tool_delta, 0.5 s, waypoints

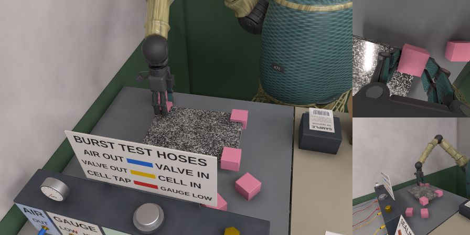R -112 698 849, 0 100 0, 29 0 96, 58. Base. Camera 806, -6 67 74, 100 9 0

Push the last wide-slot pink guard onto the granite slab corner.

R520553477500500486511 B500500500
